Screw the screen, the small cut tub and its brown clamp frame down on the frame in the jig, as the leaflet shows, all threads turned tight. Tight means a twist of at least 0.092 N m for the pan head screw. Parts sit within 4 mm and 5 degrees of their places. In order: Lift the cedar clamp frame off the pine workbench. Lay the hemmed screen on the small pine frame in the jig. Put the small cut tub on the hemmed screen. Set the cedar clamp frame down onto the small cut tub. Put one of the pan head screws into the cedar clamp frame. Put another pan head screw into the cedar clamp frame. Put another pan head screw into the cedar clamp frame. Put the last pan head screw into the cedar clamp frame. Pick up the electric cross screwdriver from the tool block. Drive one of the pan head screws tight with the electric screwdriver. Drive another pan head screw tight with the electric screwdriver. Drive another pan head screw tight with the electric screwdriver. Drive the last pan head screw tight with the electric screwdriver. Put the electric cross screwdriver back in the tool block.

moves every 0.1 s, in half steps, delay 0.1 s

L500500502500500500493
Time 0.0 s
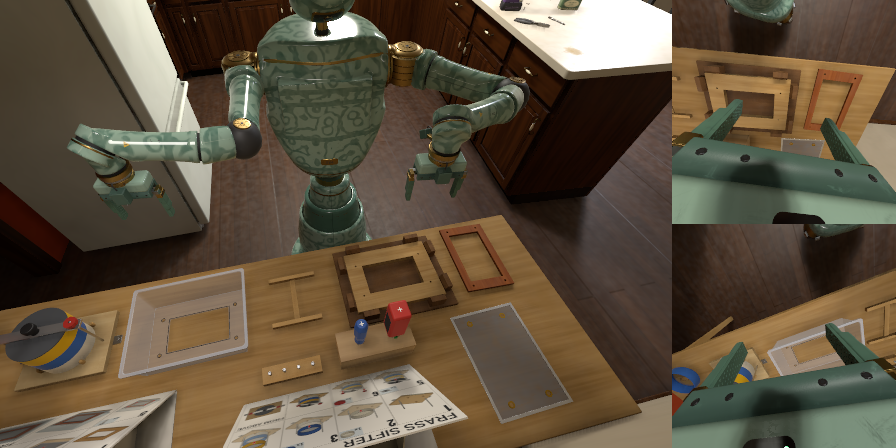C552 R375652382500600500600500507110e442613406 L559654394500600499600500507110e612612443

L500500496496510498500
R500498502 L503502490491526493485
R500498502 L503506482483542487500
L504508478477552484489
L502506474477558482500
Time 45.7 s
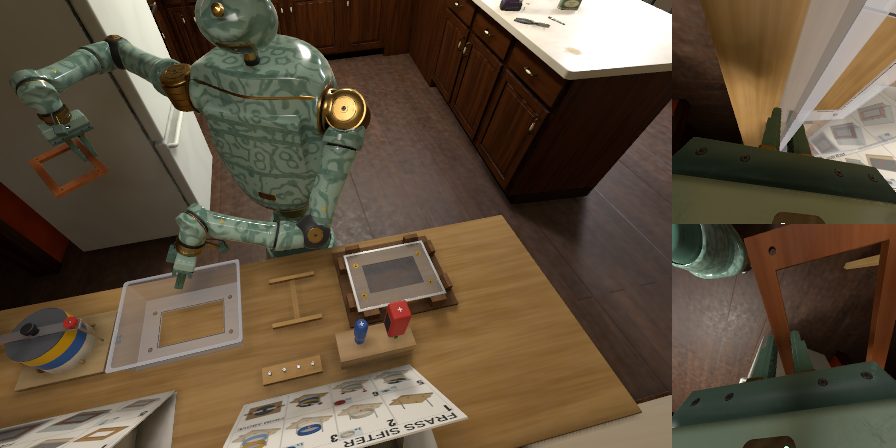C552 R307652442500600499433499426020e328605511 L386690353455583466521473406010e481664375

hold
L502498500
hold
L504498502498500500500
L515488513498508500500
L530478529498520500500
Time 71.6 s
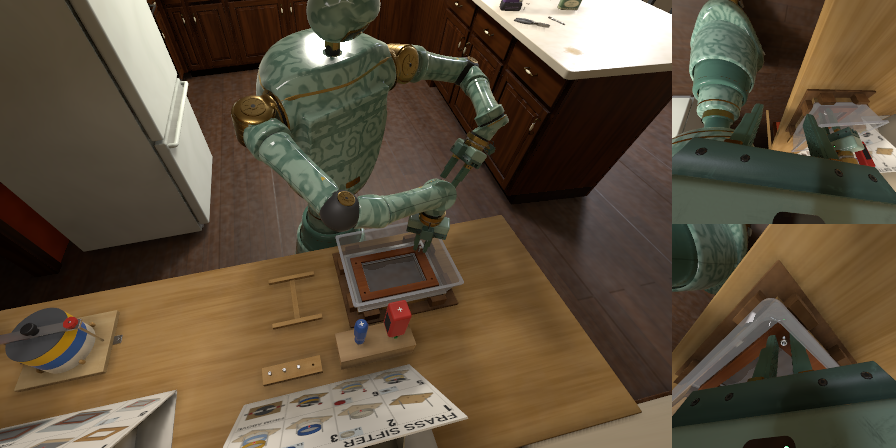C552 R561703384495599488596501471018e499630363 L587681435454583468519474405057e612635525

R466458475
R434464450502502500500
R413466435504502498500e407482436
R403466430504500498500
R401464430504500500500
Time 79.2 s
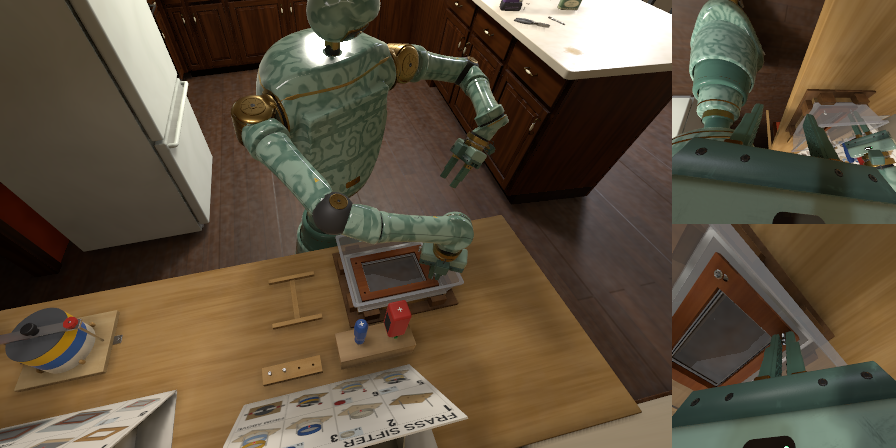C552 R565701359500600500595500470008e496629360 L587681435454583468519474405057e611635525

hold
hold
hold
R498498500
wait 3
R500500500
R500504500
R500510502
R500512500
R500508500
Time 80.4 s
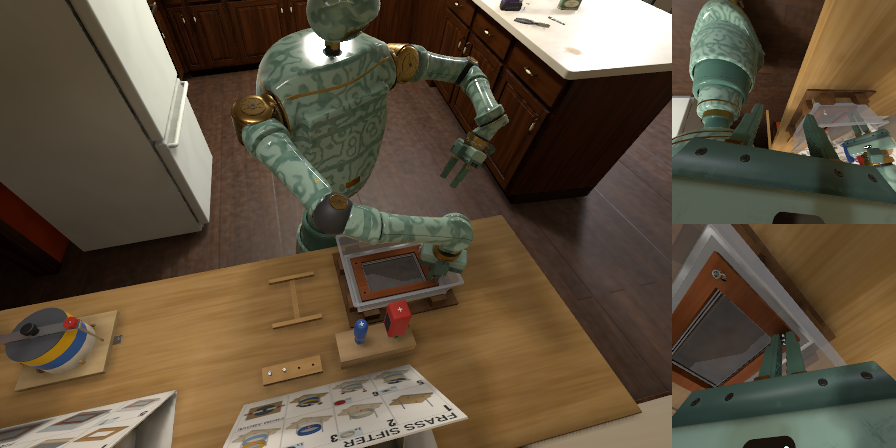C552 R566703359500600500595500470008e496630360 L587681435454583468519474405057e611635525

R498502500500500500510
R498500502
hold
hold
R500496500
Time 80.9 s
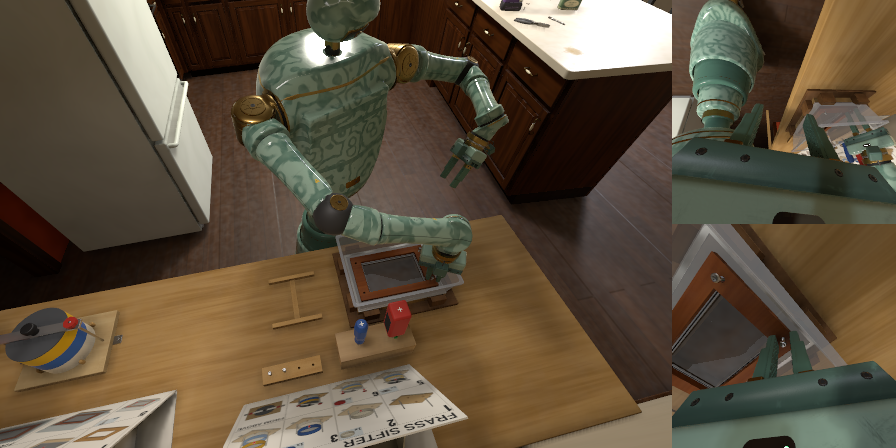C552 R565704359500600500595500470018e496630360 L587681435454583468519474405057e611635525

R500476500
R496454500
R478434496
R454426492
R421434486e420464445
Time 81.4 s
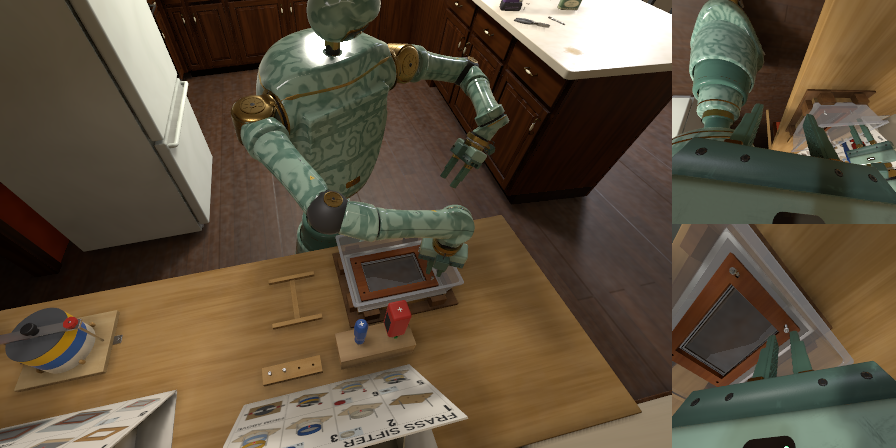C552 R561691358500600500595500470018e490622354 L587681435454583468519474405057e611635526

R391450481
R379460478
R376460476502500502503
R378464474
R376468466
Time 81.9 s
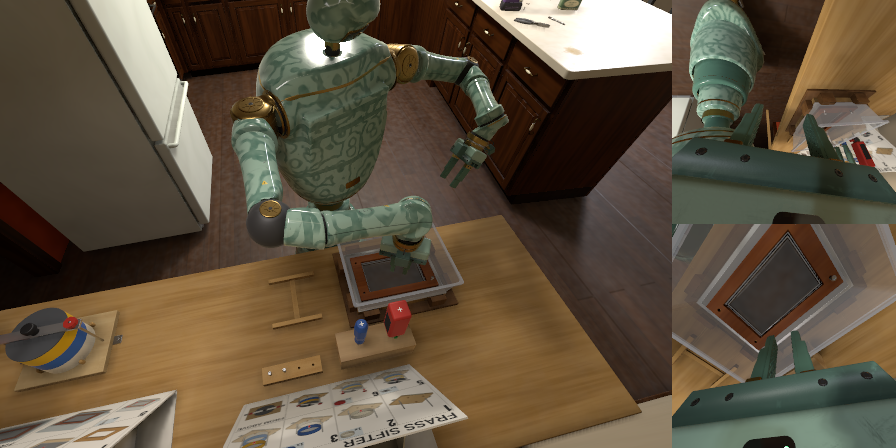C552 R531679352501600500596499470021e460614342 L587681435454583468519474405057e611635526

R377478456
R382486448
R387496439
R391504431
R396514421
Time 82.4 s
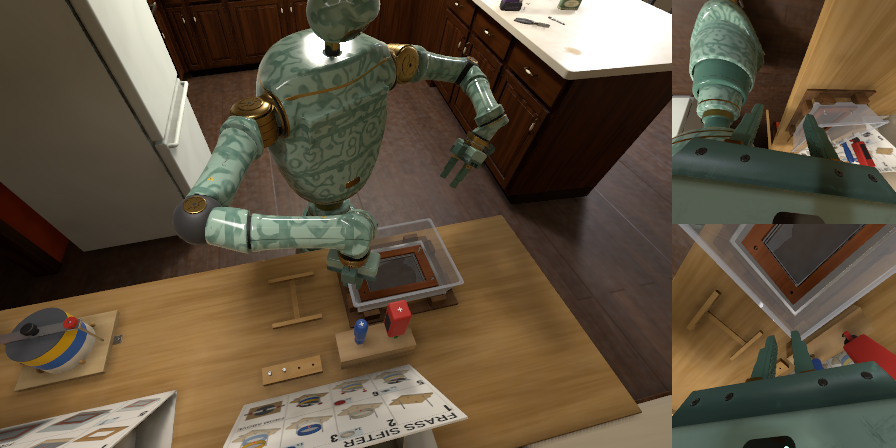C552 R500676337500600500596500470021e429611344 L587681435454583468519474405057e611635526

R404522416
R409528412
R411528410
R411528410
R413534413
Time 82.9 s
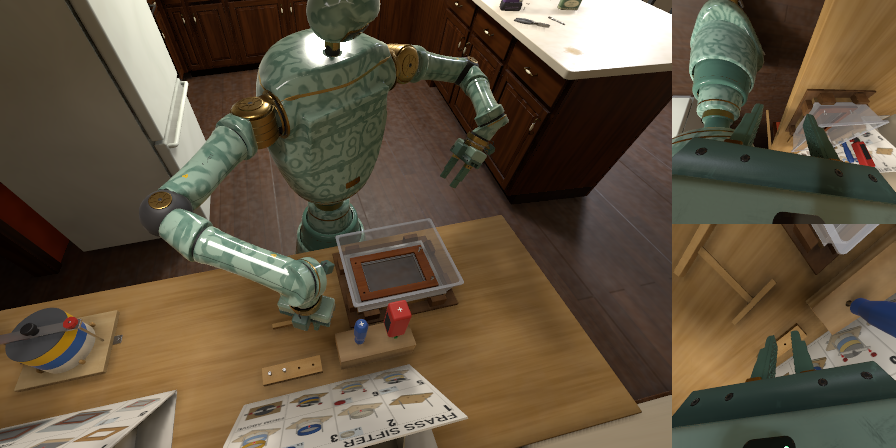C552 R475683314500600500596500470021e415613349 L587681435454583468519474405057e611635526

R424554422
R437572435
R463574461498500500500
R483564483
R496536498
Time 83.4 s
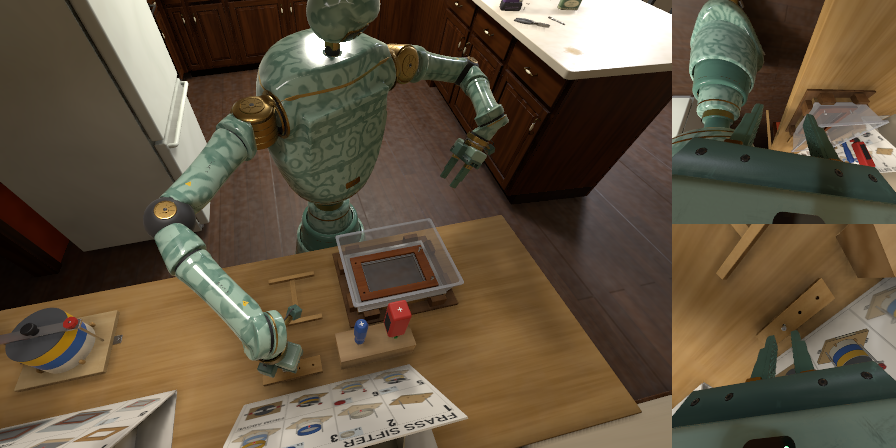C552 R462700299500600500595500470021e416619349 L587681435454583468519474405057e612635526

R500512500
hold
hold
R500516502500500500497
R500530500
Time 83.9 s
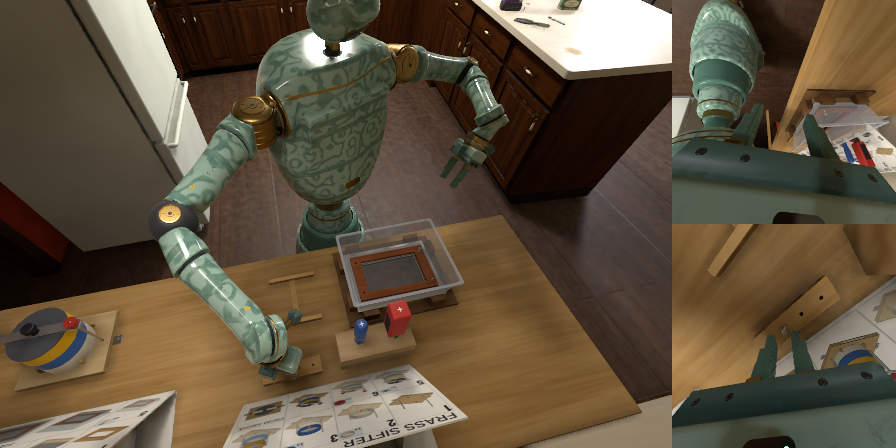C552 R462703299500600500595500470019e417620348 L587681435454583468519474405057e612635525

R500534500
R500530500
R500516502
R500504502500500500482
hold
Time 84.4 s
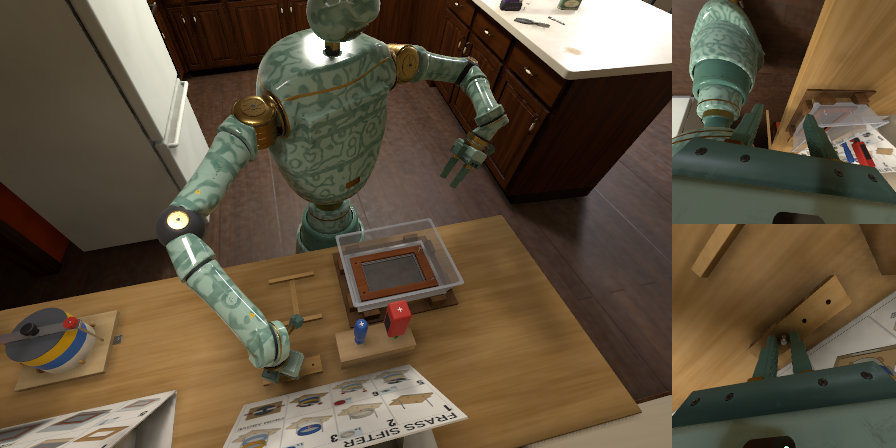C552 R462709299500600500595500470008e419623348 L587681435454583468519474405057e612635525

hold
hold
R500496500
R500478500
R500458502
R507440513
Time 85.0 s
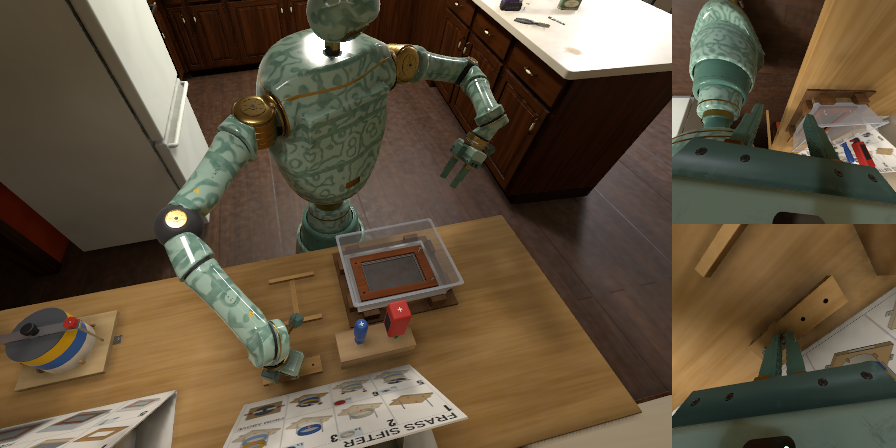C552 R462705299500600500596500470008e417621348 L587681435454583468519474405057e612635525

R518432528
R537440559
R557454589
R566460602
R568462602
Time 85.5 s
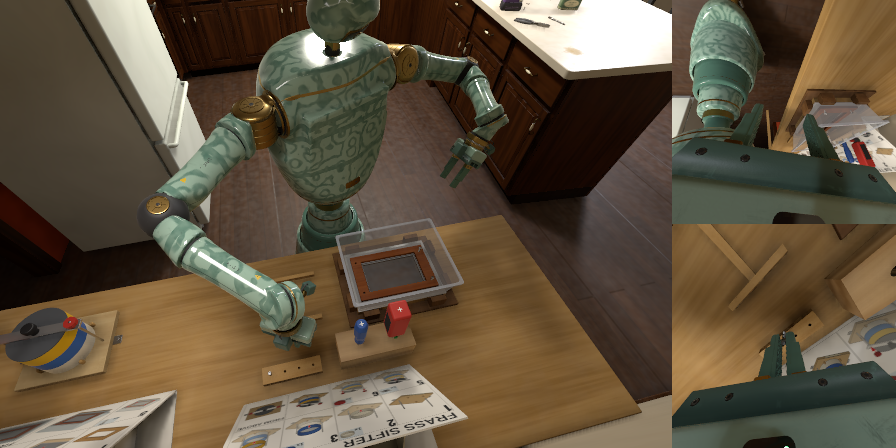C552 R473690317500600499596500470008e412616350 L587681435454583468519474405057e612636525

R568462604
R568462604
R568462604
R568462604e554484478
R568462604500500500500e562486477
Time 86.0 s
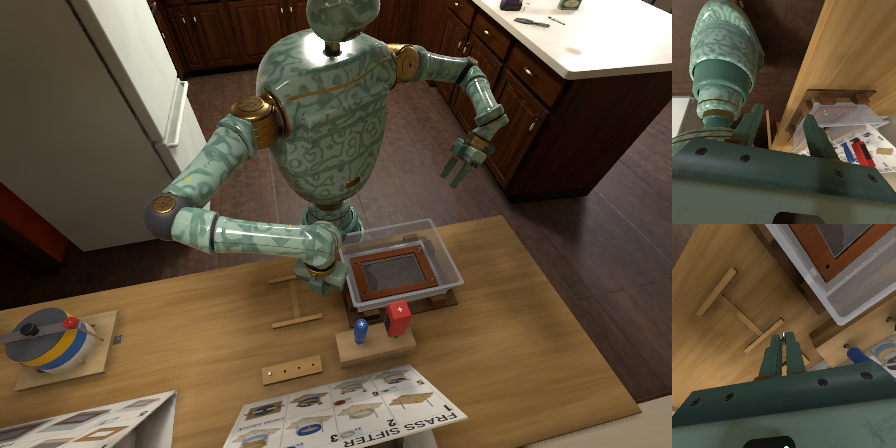C552 R491680344500600500595500470008e420613346 L587681435454583468519474405057e612635525

R568468604e576494476
R570488606
R566516600
R552558578
R534590553
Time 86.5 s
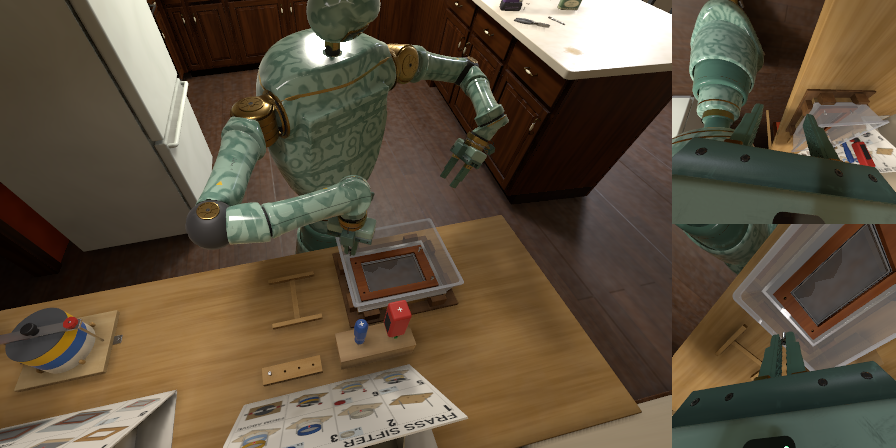C552 R508682370499600499595501470008e443616342 L587681435454583468519474405057e612635525

R516592527
R505570508
R500540502
hold
R500502502
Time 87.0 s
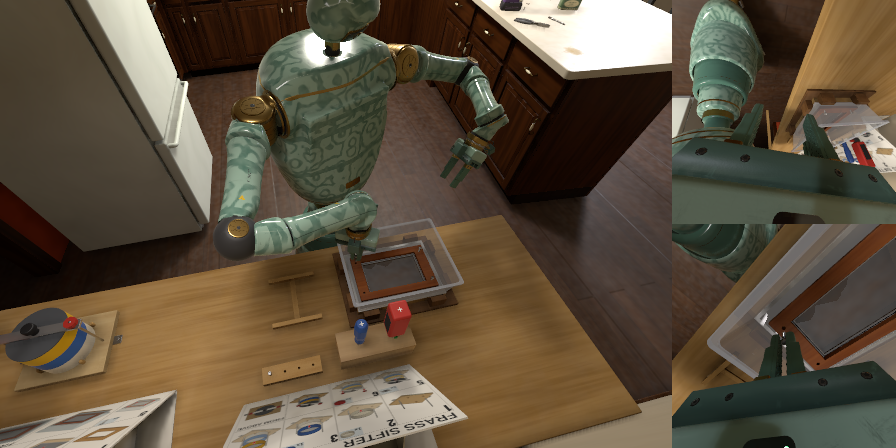C552 R510697373500600500595500470008e448625343 L587681435454583468519474405057e612635525

hold
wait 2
R500504504
R502510506
R502512504
R500510500
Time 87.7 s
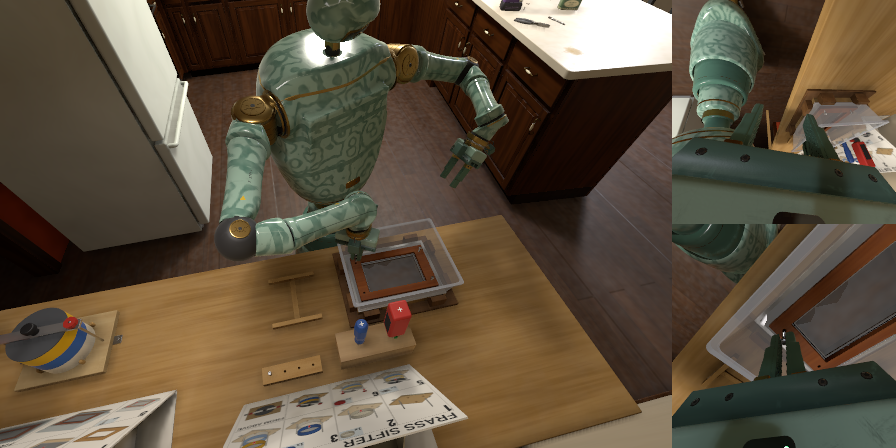C552 R511698374500600500595500470008e448627343 L587681435454583468519474405057e612635525

R498508498
R496508498
R498508498
R500510500
hold
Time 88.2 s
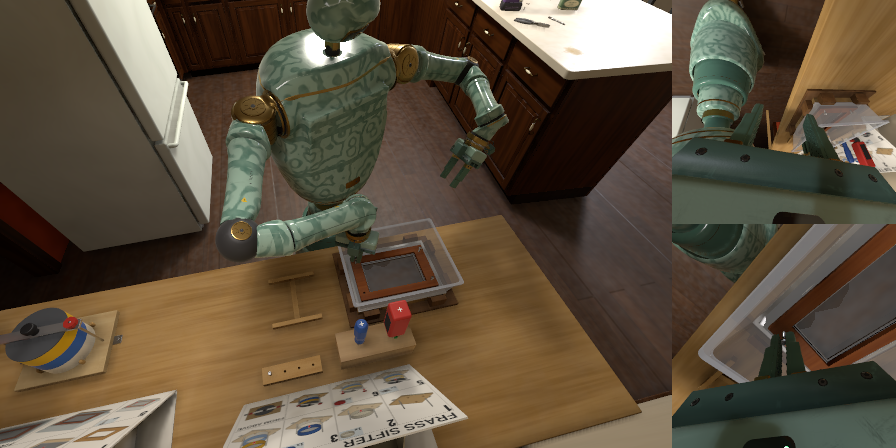C552 R511701374500600500595500470008e448628343 L587681435454583468519474405057e612635525

hold
hold
R500500500
R500504500
R500510500
R500512500
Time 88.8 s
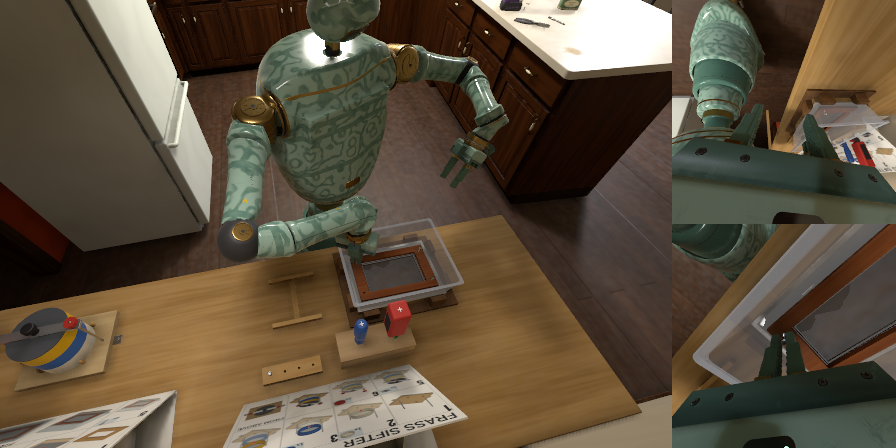C552 R511702374500600500595500470008e448629343 L587681435454583468519474405057e612635525

R500508500
hold
hold
R500500500500500500510
hold
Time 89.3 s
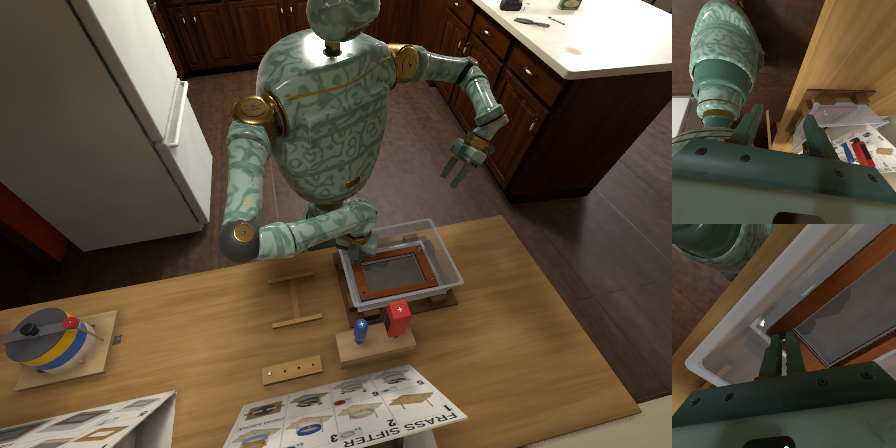C552 R511704374500600500596500470010e449629343 L587681435454583468519474405057e612635525

hold
hold
R498496500
R498476500
R500450500
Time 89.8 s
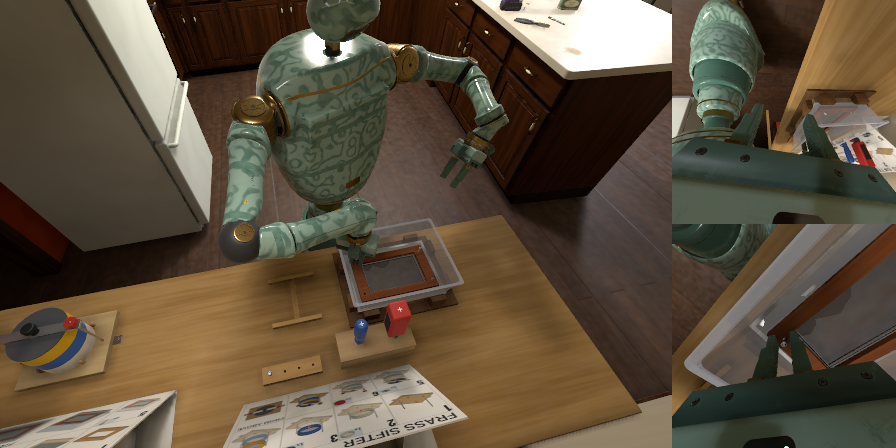C552 R511703374500600500595500470018e448628343 L587681435454583468519474405057e612635525

R500418500
R496398496
R480396474
R458414448
R438460423
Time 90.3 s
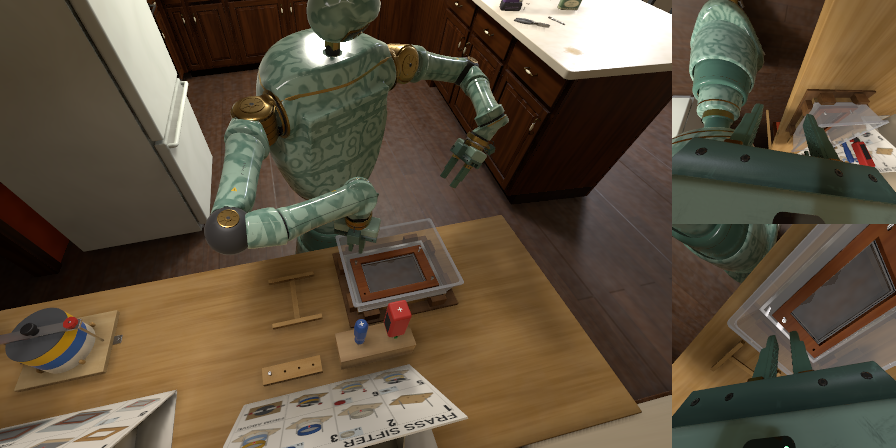C552 R508680370500600500596500470018e440614342 L587681435454583468519474405057e612635525

R425504406
R420526397
R420530397
R420530397
R420530397
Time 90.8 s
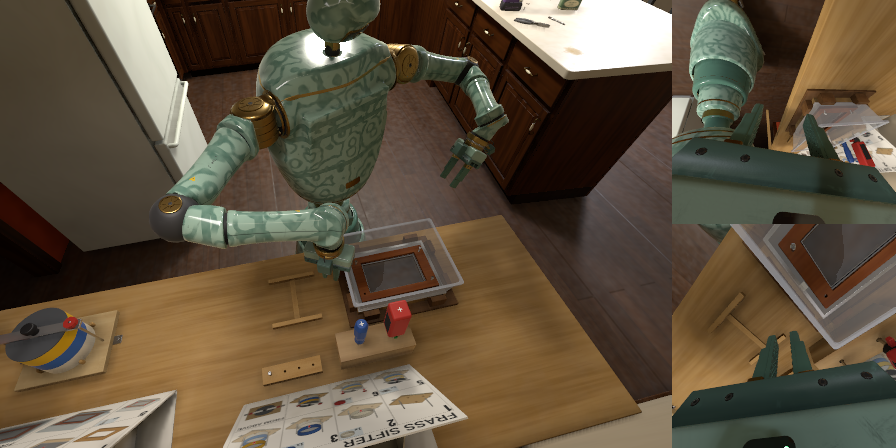C552 R488682344500600500596500470018e416613348 L587681435454583468519474405057e611635526

R420530395
R420532395500500500503
R420532395
R420532395
R420532395
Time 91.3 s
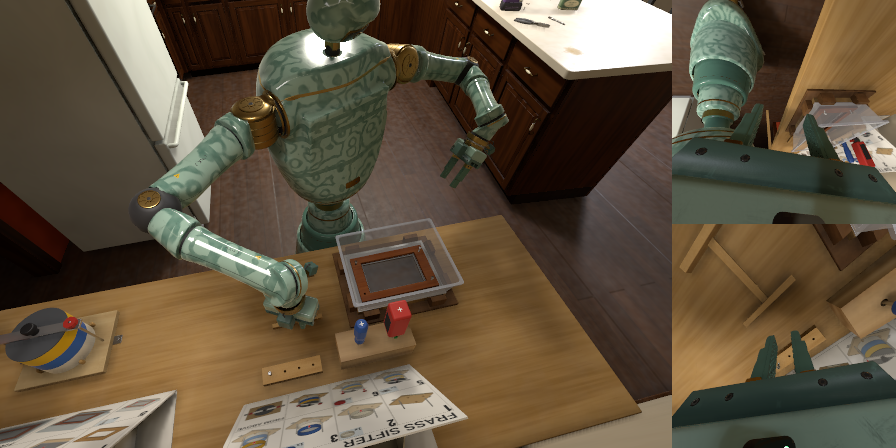C552 R467690316500600501596500470021e408615352 L587681435454583468519474405057e611635526

R426536404
R447546432
R471550464
R487534485
R498512496
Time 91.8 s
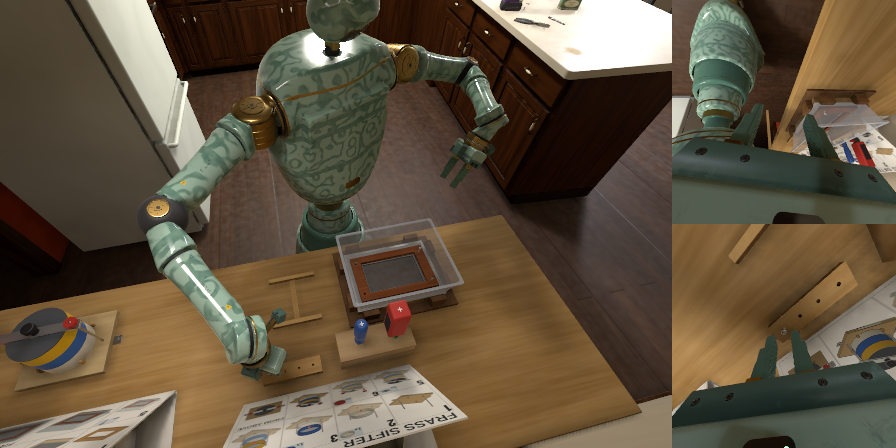C552 R453701298500600501596500470021e412619351 L587681435454583468519474405057e612635525

hold
hold
R500516500500500500497
R500530500
R500532500
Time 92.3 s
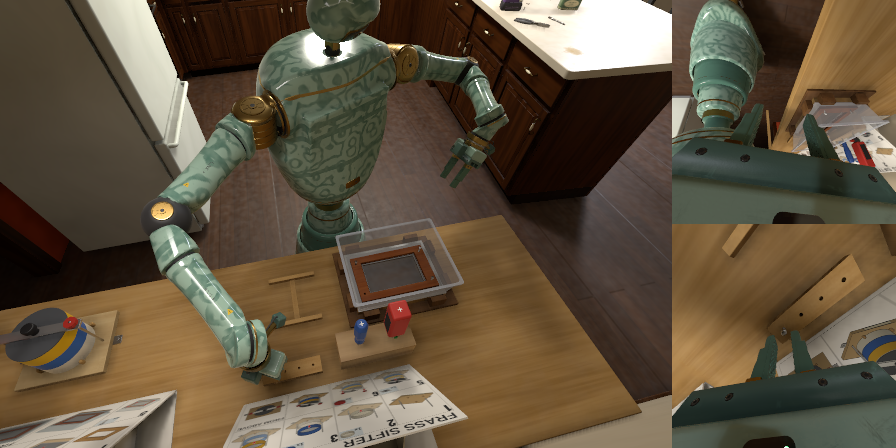C552 R453704298500600500596500471018e413621350 L587681435454583468519474405057e612635525

R500526500498502500500
R500516502
R500504500500500500482
hold
hold
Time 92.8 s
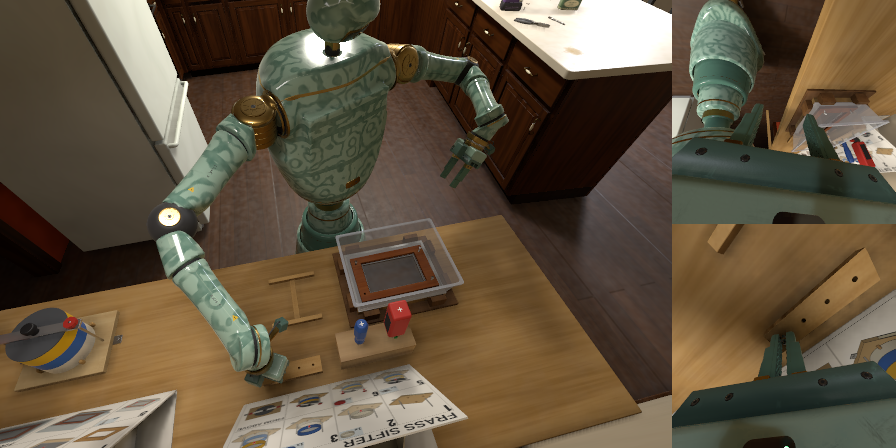C552 R453709298500600500595500470008e414622350 L587681435454583468519474405057e612635525

hold
R500496502
R500480502
R500460500
R500436500
R505422506
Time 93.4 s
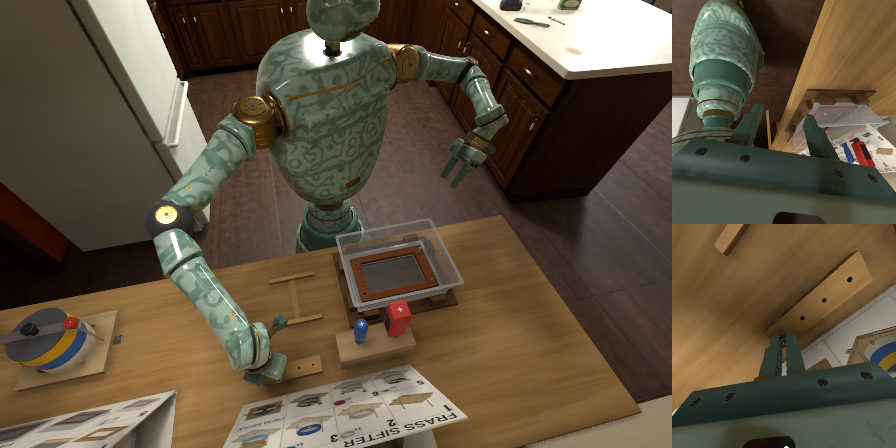C552 R453703298500600500595500470008e412619351 L587681435454583468519474405057e612635525

R536426531
R566438554
R583452569e511478493
R590462576
R592466578
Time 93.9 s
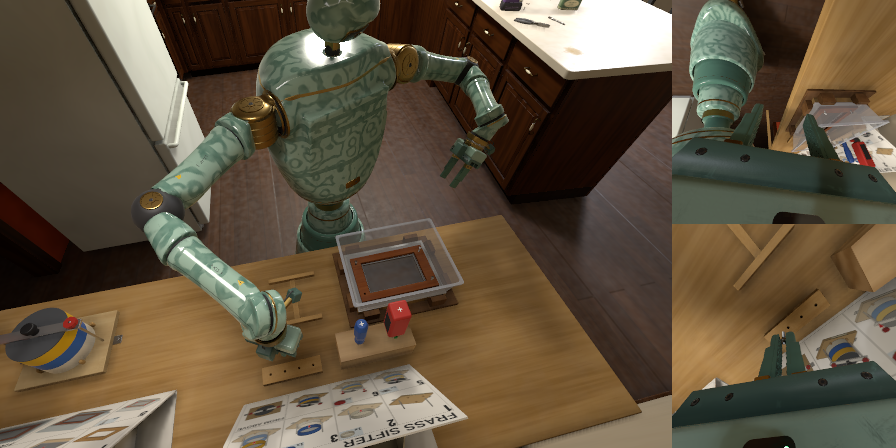C552 R468686310500600499595500470008e412613350 L587681435454583468519474405057e611635525

R592466578
R592466576500500500500
R592466578
R594468578
R592474578
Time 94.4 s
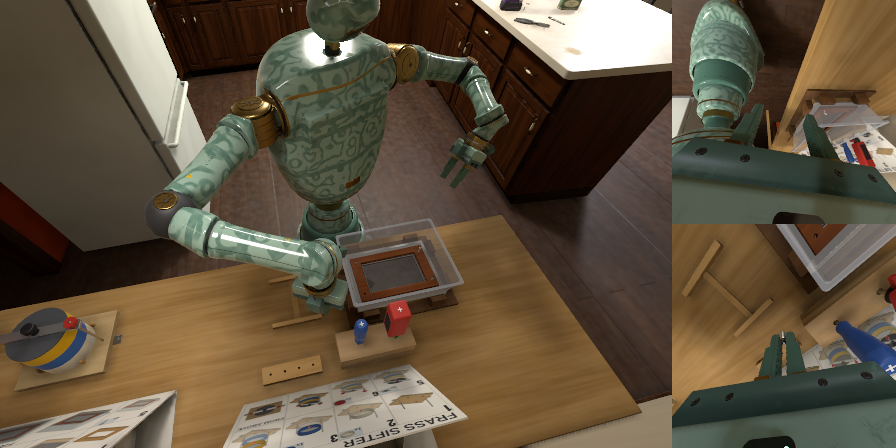C552 R492677330500600499595500470008e425611345 L587681435454583468519474405057e611635525

R590496576
R586524573
R566564556
R541592535
R519590518
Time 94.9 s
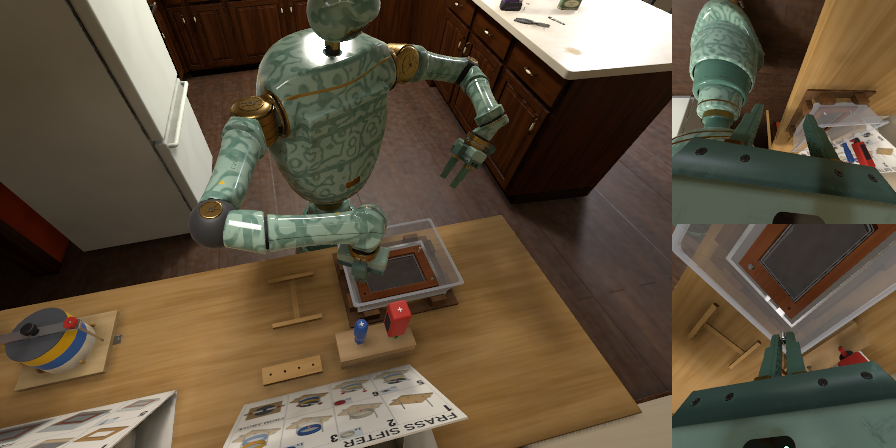C552 R514684348499600500595501470008e445618342 L587681435454583468519474405057e611635525

R506568504
R500538500
hold
hold
R498500500
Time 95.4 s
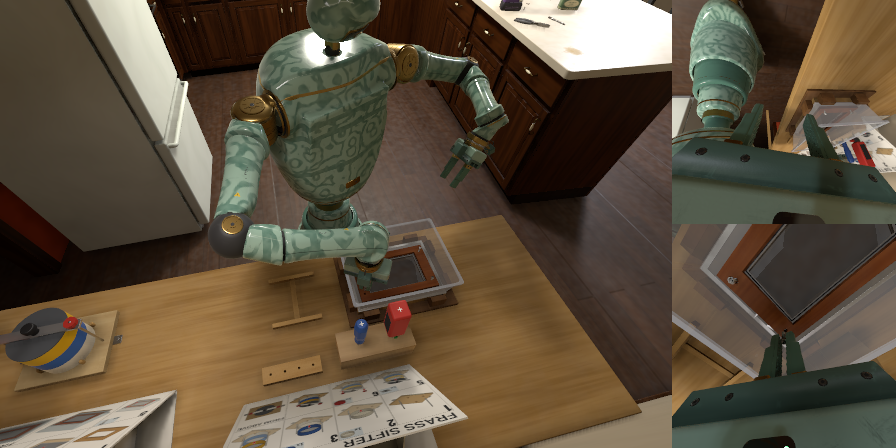C552 R515696349500600500595500470008e446623342 L587681435454583468519474405057e611635525

hold
hold
R500504500
R502508498
R502510496
R502508496
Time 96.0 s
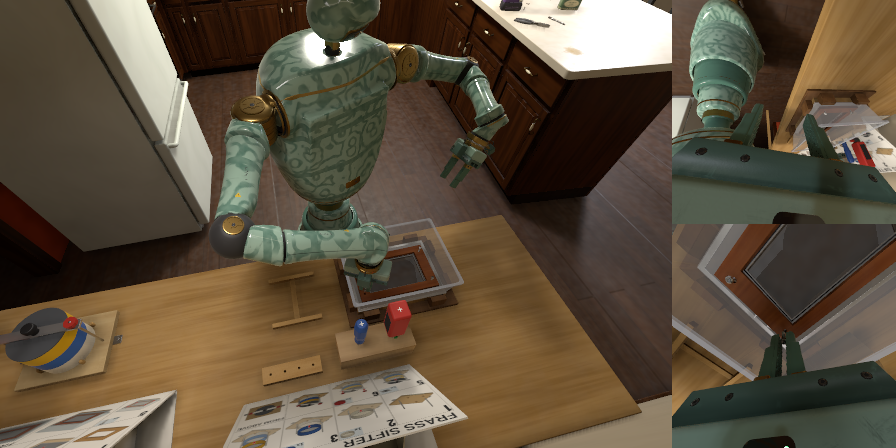C552 R516698349500600500595500470008e447623342 L587681435454583468519474405057e611635525

R500508496
R500508498
R498508500
R498508498
R498510500
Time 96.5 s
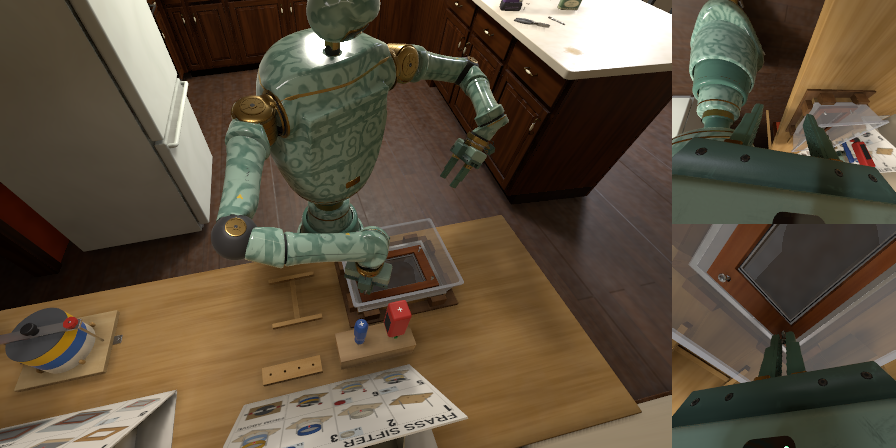C552 R516700348500600500595500470008e447625342 L587681435454583468519474405057e611635525

R500510502
hold
hold
R500500500
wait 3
R498500502
R498504504
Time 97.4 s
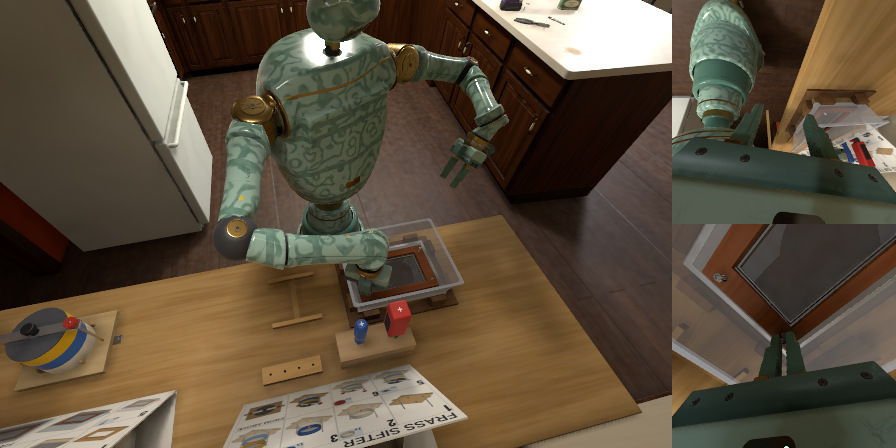C552 R516702348500600500595500470008e447626343 L587681435454583468519474405057e611635525

R498510502
R498512502
R500508500
hold
hold
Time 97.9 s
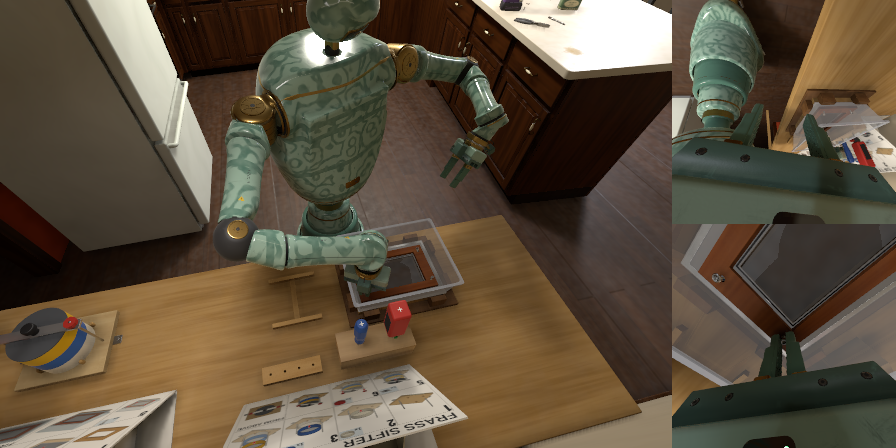C552 R515704348499600500595500470008e447626343 L587681435454583468519474405057e611635525

hold
R502504500500498500510
hold
hold
hold
R498486502
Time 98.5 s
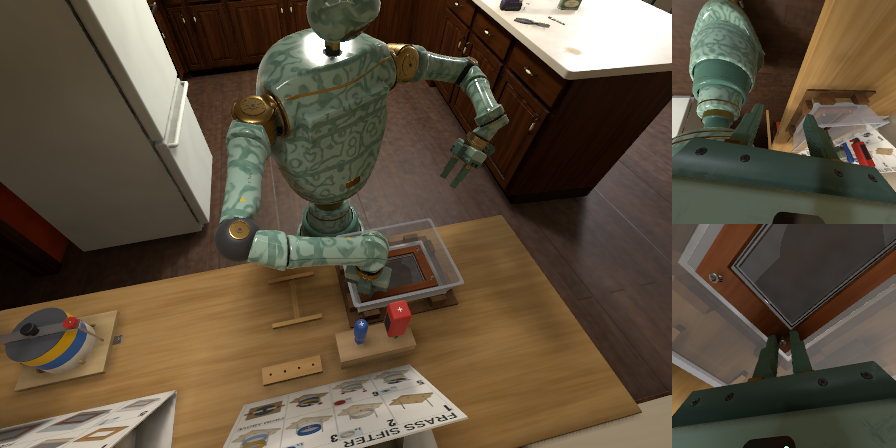C552 R516704348499600500596501471018e448627343 L587681435454583468519474405057e611635526

R498464502
R500438500
R500410500
R500390500500502500500
R500378500
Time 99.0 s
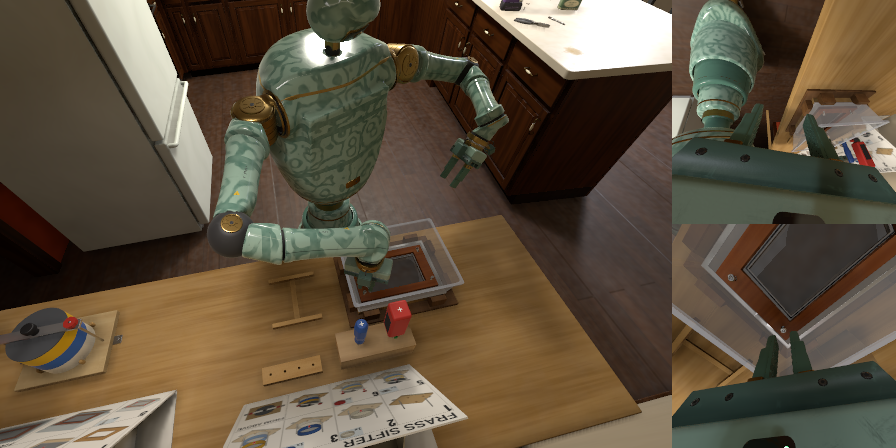C552 R516689349500600500596500471018e445617342 L587681435454583468519474405057e611635525

R502376494500514500505
R505382486500534500500
R510402481500550502511
R512432477500562502500
R512460473500570500509
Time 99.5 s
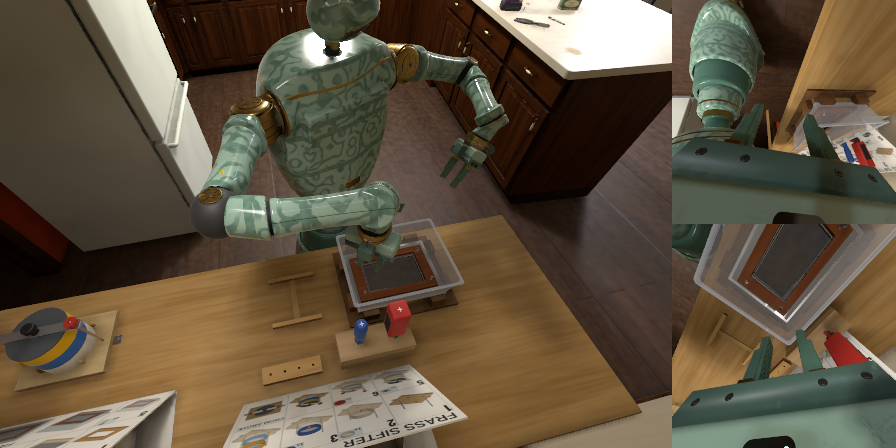C552 R517659345500600500584500445034e446603342 L587681435454583468519474405057e611635525

R512476471500572500500
R512484471500570500510
R514486473498570500500
R512488473498570500509
R512486473498570500500
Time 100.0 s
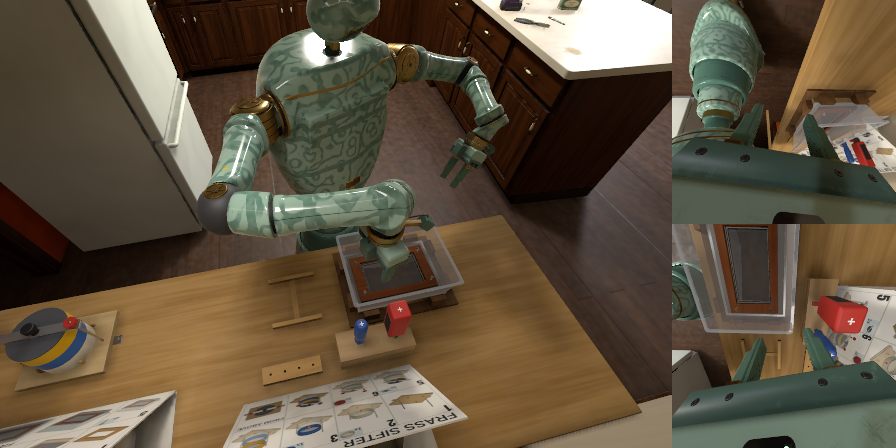C552 R521653338500600500531500405062e449603342 L587681435454583468519474405057e611635525

R512486473500570500500
R512486473500570500500
R512486473498572500500
R512486473498570500500
R512488473500570500503
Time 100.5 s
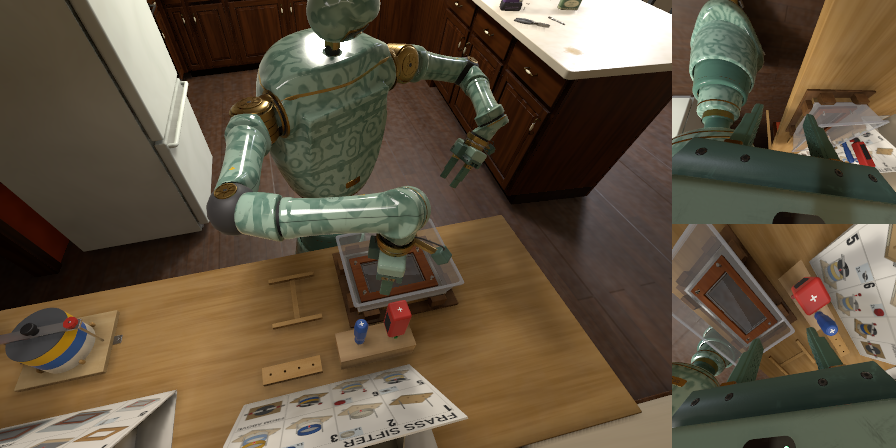C552 R524650330500600500466500406062e454603342 L587681435454583468519474405057e611635525

R512488473498570500500
R512486473498572502500
R512484473498570502500
R512486473500570500500
R512488473498570500500e522508504
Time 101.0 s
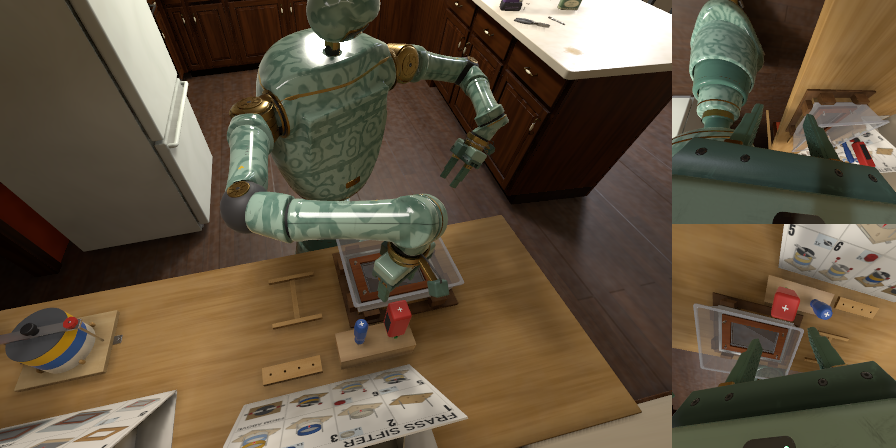C552 R527646323500600500415500447065e460603343 L587681435454583468519474405057e611635525

R510504477498558500500
R507528485498540500500
R503534492500522500500
R500516498
hold
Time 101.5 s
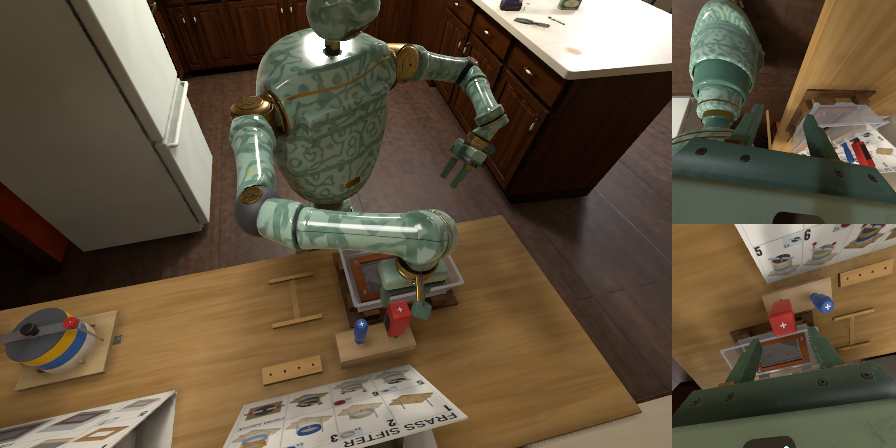C552 R529650318500600500401500485065e463607343 L587681435454583468519474405057e611635525

R500498502
hold
R500512500498498500496
R498534496496494498500
R498552496498492498500
